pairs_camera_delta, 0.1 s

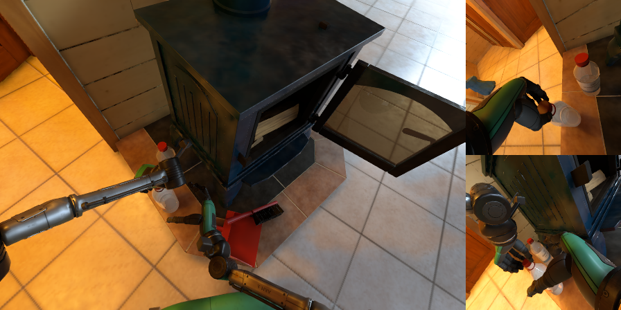R -152 141 614, -88 -20 43, 42 -77 48, 96, tips 15 -12 123, 21 106 124, 4 106 125, -13 107 122, -28 104 102. L -250 91 683, -6 48 87, 94 33 -12, 24, tips 15 -26 124, 23 -63 126, 4 -66 125, -12 -58 122, -28 -60 109. Camera 978, 8 -49 -87

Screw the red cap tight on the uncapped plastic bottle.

R: position x=+0 y=+0 z=+0 thumb thumb_x=+0 thumb_y=+0 thumb_z=+0 index index_x=+0 index_y=+0 index_z=+0 ring ring_x=+0 ring_y=+0 ring_z=+0 little little_x=+0 little_y=+0 little_z=+0 | L: position x=+0 y=+1 z=+1 rotation rx=+0.1 ry=-0.5 rz=-0.9 grip=-14 thumb thumb_x=+4 thumb_y=-35 thumb_z=-14 index index_x=-3 index_y=+22 index_z=-9 middle middle_x=+1 middle_y=+13 middle_z=-5
